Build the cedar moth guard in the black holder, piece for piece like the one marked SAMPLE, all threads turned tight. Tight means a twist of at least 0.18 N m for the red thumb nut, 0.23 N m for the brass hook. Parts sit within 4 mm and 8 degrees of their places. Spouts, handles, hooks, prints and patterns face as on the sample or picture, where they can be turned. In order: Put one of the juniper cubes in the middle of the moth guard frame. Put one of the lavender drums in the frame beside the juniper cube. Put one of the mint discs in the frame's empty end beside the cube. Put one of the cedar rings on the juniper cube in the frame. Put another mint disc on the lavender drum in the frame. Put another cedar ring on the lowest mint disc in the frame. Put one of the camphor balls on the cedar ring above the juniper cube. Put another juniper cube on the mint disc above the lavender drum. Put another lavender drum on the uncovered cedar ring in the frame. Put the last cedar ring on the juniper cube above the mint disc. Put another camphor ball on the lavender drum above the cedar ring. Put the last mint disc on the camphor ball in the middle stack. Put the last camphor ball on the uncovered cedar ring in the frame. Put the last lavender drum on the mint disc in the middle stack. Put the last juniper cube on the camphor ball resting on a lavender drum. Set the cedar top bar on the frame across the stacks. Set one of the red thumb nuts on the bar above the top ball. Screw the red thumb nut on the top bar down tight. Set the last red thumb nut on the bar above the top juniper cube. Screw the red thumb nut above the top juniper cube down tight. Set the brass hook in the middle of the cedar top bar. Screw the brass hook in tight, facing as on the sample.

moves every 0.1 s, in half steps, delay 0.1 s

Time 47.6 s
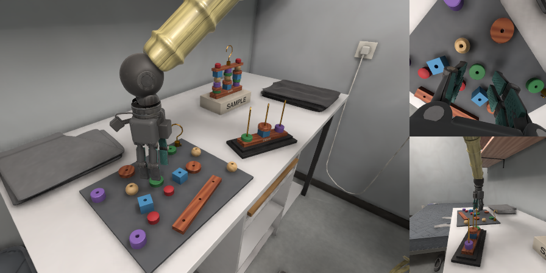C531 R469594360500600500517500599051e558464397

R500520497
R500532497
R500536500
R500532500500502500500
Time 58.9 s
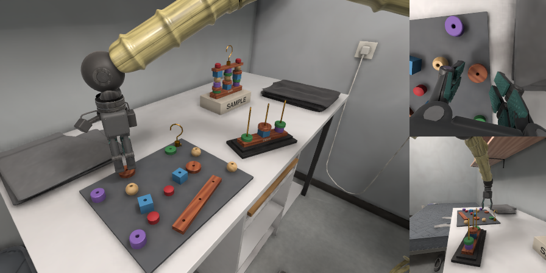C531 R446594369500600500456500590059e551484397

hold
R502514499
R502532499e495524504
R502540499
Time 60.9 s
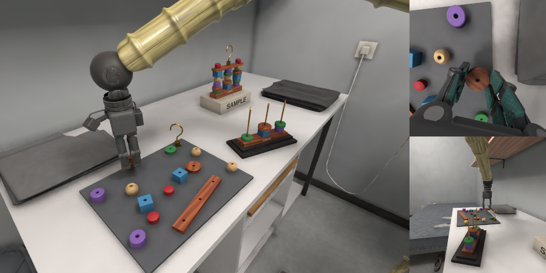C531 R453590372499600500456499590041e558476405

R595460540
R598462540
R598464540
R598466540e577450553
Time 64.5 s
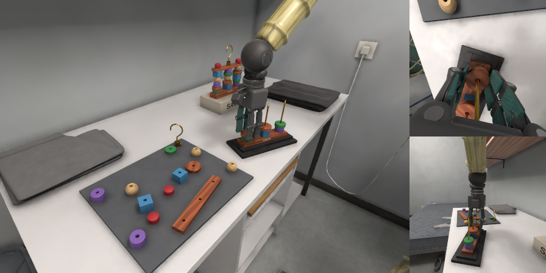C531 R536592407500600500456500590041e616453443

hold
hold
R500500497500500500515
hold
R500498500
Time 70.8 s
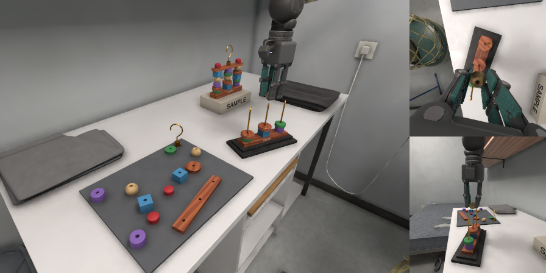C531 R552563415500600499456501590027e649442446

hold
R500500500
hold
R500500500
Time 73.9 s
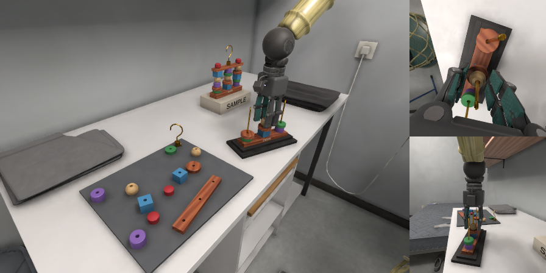C531 R552586415500600500456500590042e637449448

hold
R499482498
R499460498
R500432497e539476493
R498412494e545472491
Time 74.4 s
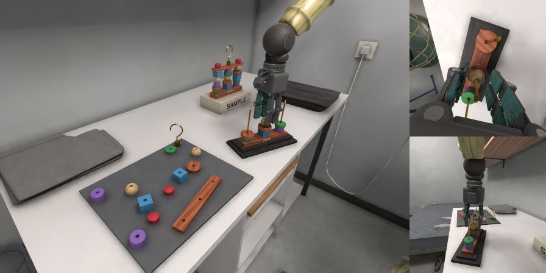C531 R552582415500600500456500590042e639447448

R477410483e518468482
R454424465e481468474
R429460448502498499500e436476468
R415494436502494499503e402488466
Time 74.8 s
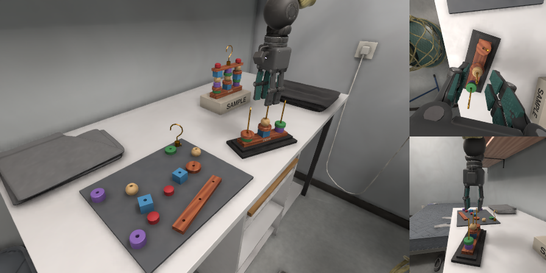C531 R545562410499600500456500590042e638440442

R411518434499488498500e388504467
R411528434498484501500e389514469
R414534434498478501500e392522469
R413534433498474501500e396528468
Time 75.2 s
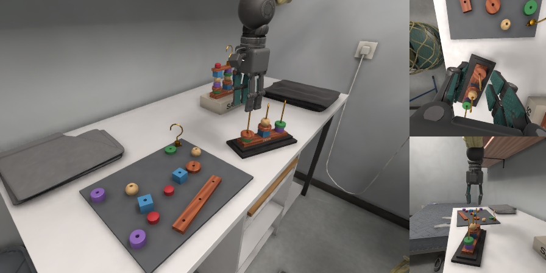C531 R527566396500600500447500585045e614442435

R413532433498472501500e400534467
R413534433500472503500e403538465
R413534435500472503500e406540462
R413536435500474503500e409544459
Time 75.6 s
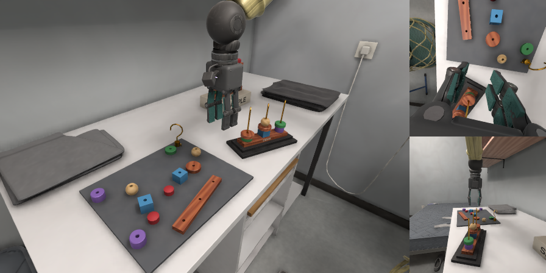C531 R508573381501600500431500572045e593449427

R415542436500478503500e412548457
R421550439498484501500e414552455
R432562448500490500500e421554457
R443570459501494502500e433554462
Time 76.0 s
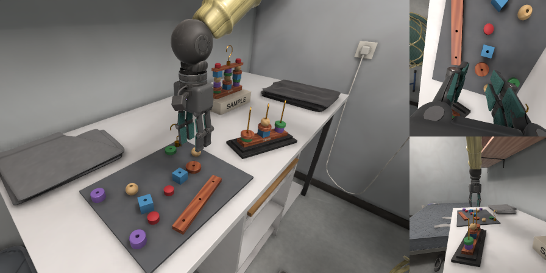C531 R490582368501600500421501562045e575460417

R468564475500496503500
R485548489
R497524500
hold
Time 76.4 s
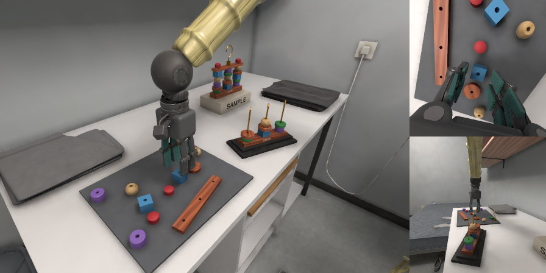C531 R484594363501600500420501560045e568467414

hold
hold
R500514500
R500526497500498500500
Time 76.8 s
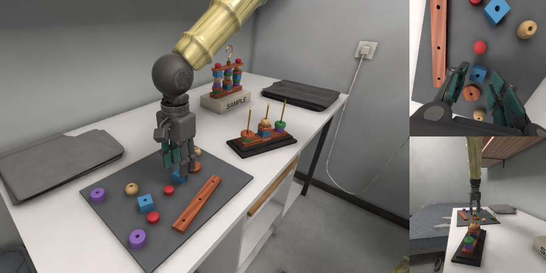C531 R484594363500600500420500560045e568467414

R500532497
R500528500
R500516500
R500506500
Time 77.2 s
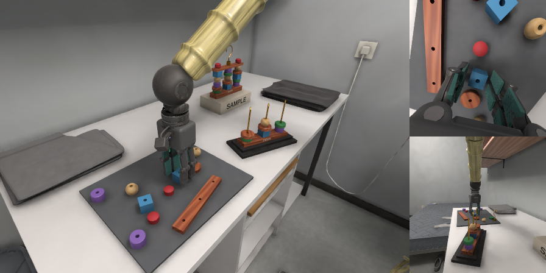C531 R484601363500600500419500559045e566470413

R500500500
R500500500500500500471
hold
hold
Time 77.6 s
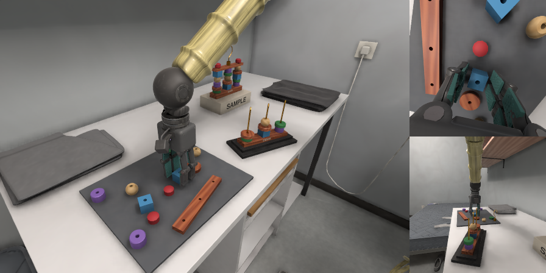C531 R484601363500600500419500559037e566470413

hold
hold
hold
R502484499e507492505
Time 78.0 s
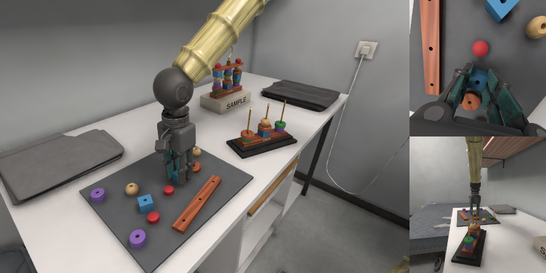C531 R484601363500600500419500559029e566470413

R503464500e515482508
R515440505e529462512
R533426511e544448520
R555426518e560442530
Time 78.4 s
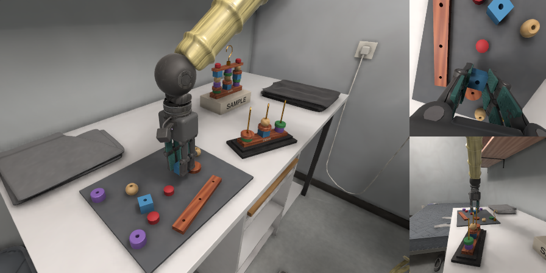C531 R488590364500600500420500559029e572463416

R575438525500502500500e571442536
R590454531500506500500e576448540
R595462534500508497500e578452538
R598470537500512497500e579458537
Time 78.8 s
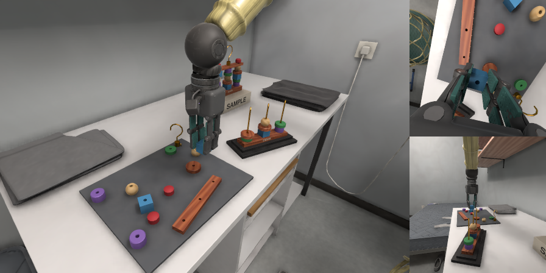C531 R506579371499600500422499562029e588451424

R595472540500514497500e584460536
R593474547500518497500e587464536
R591474551500520497500e591468535
R588474556500520500500e597472536
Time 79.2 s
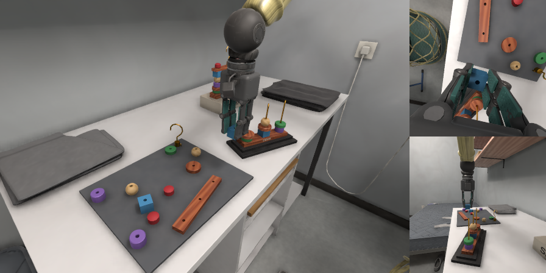C531 R526573380500600500430500571029e607443432

R585474559502520499500e601476534
R582472564500522497500e602482533
R578472570500522497500e607488532
R575472572500520497500e611494531
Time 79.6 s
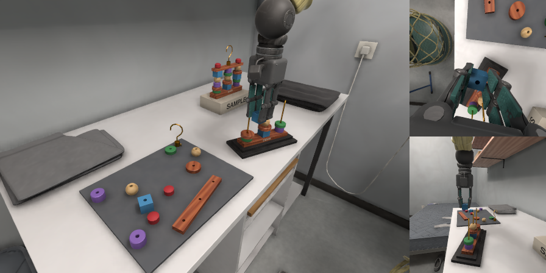C531 R544567394499600500442500581029e630439439

R572474575502520499500e611500528
R569474577502518499500e613506527
R566476580502514499500e610512524
R561482577502512499500e602520520
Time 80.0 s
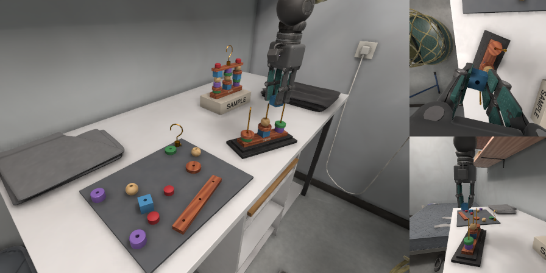C531 R559561411499600500453500588029e655440445

R556492571500508497500e589524518
R539506551e553520512
R520516530502502499500e522512507
R508514512e503506503
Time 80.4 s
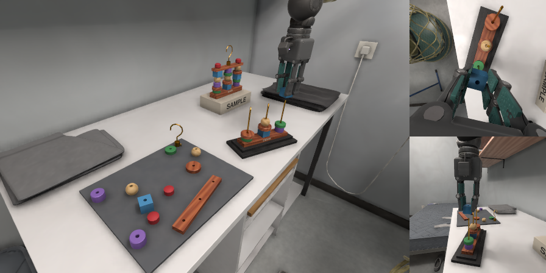C531 R568562422500600499456501590029e669445449

R503506503
hold
hold
R500508500
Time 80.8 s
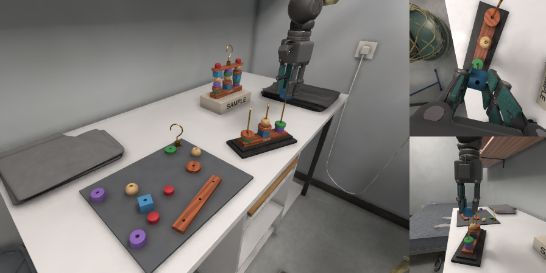C531 R568563422500600500456500590029e669445449

R500516500
R499524498
R499528498
R500542500e477514510
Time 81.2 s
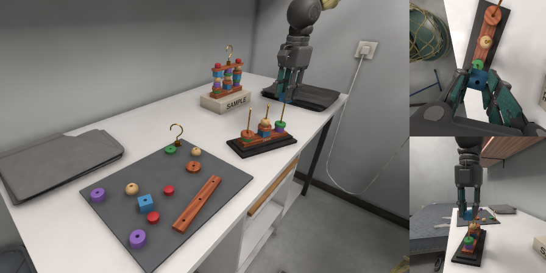C531 R568567422500600500456500590029e667446449

R500556500e468520512
R500566500e464522513
R500564500e465522512
R502550499e472516508
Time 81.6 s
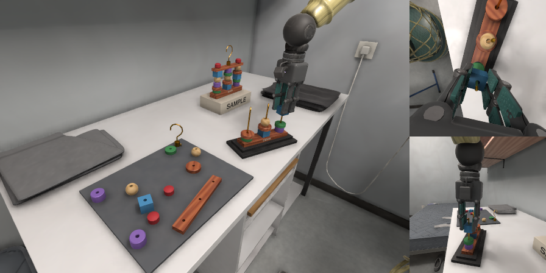C531 R568581423500600500456500590029e659450452

R502534499e481514506
R500518497e490508503
Re496502501
hold
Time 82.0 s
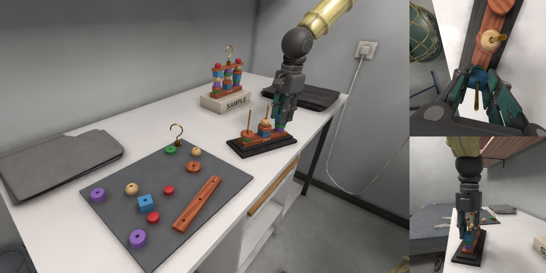C531 R568586423500600500456500590029e656452453

hold
R499498498500500500512
hold
hold
hold
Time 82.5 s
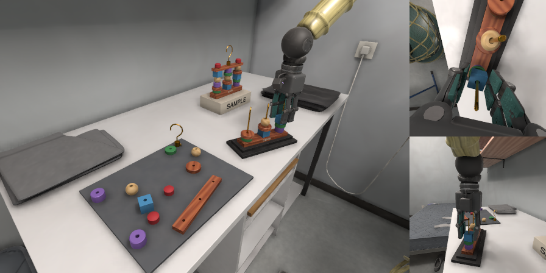C531 R568586422500600500456500590041e656452453

hold
hold
R500484500
R500464500
R499436498e536480490
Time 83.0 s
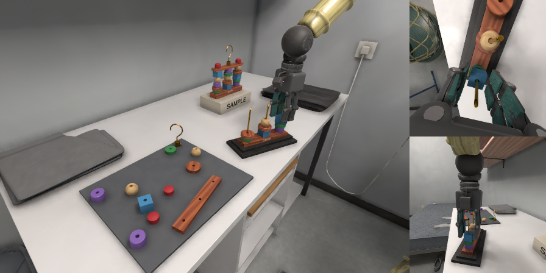C531 R568584423500600500456500590041e656451453

R496416495e544476486
R481408487e523468480
R460412479e492464475
R435436464e448464473
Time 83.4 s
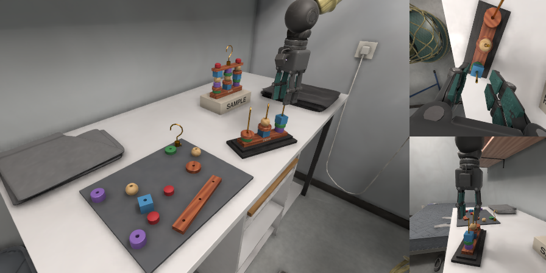C531 R564564420500600500456500590041e663444448

R417464453e413468472
R409488446e393476471
R406504446500500500505e386486472
R408516445e386496472
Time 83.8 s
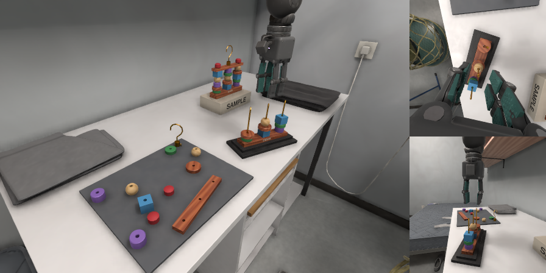C531 R545559409501600500456500590041e642438442

R408522445e387502470
R406526446e390508468
R407526448e393514465
R407526448e398518464
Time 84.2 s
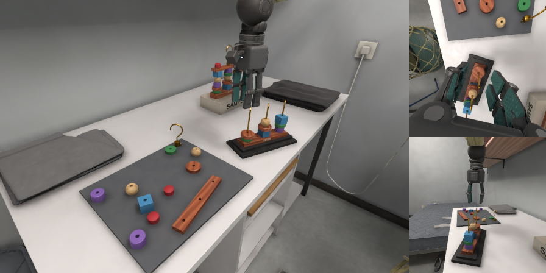C531 R528563399501600500456500590046e623438436

R409526446e402520463
R409526446e404524459
R408526445e408528458
R406526446e410534456
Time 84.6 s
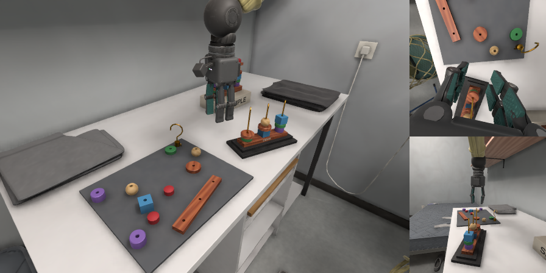C531 R506569386501600500456500590046e597444426

R407526448e414536455
R407526448e417538453
R407526448e417542450
R407526448e422544449
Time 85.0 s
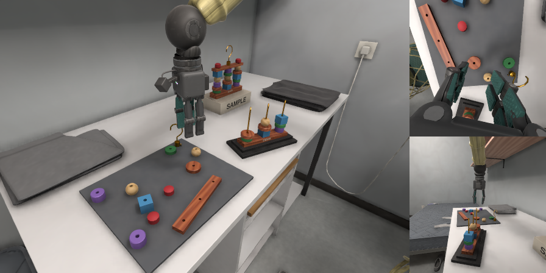C531 R486574375501600500456500590046e579452415

R407528448e425546446
R406528446e426552445
R406526446e429554442
R407526448e432558440
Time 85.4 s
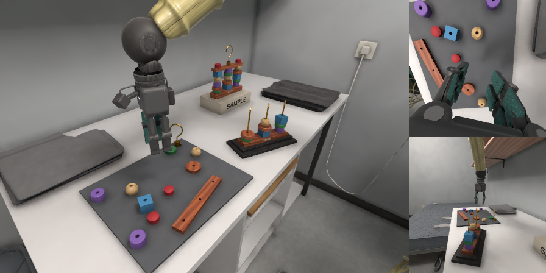C531 R466580363501600500456501590046e563463403

R407526448e435560437
R407528448e435568434
R409530449e440570430
R417538453e446572431
